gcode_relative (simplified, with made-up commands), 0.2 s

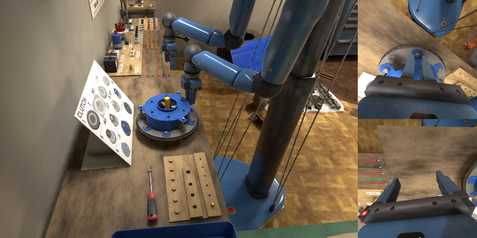R 395 -343 165, 0 0 -100, -20 98 0, 94. L 324 -43 124, 0 0 -100, -40 92 0, 18. Base. Camera 476 855 742, -9 -78 -63, -99 10 1

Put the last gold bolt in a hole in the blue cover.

T2 G91 G1 X0.1 Y11.5 Z26.6 A0.1 B0.3 C1.0 S21.2
